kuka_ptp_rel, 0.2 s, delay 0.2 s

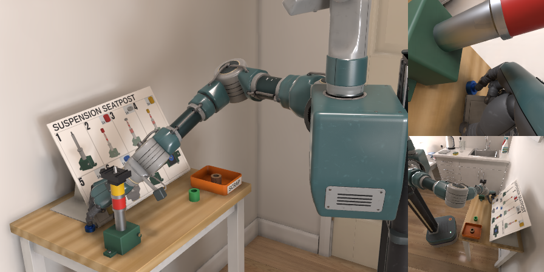R joints 89 46 -115 98 33 -36 36, 635 -151 784, 36 -29 -89, 71 70 6, 38, tips 15 11 124, 15 84 125, 6 44 74, -10 40 66, -21 39 60. Torso joints 612. Base. Camera 137 979 1469, 18 -92 -36, -98 -18 -3

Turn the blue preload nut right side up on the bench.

PTP_REL {A1 -0.73, A2 0.97, A3 0.67, A4 2.77, A5 -1.87, A6 -1.96, A7 1.32}
GRIP(37.8)
SET_index({index_x 0.5, index_y -0.2, index_z 0.9})
